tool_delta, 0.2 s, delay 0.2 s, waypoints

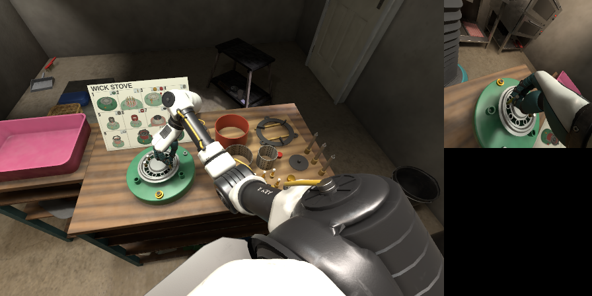R -193 605 424, -6 100 -6, -77 -9 -63, 0, tips 15 42 124, 24 56 126, 5 50 124, -10 43 56, -22 42 51. Base. Head -39 52. Camera 775, 0 79 62, 100 0 0

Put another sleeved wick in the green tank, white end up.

R444570513503499509500t502509497i498493497m500499499r501499501l500500500 B500500500 E500500
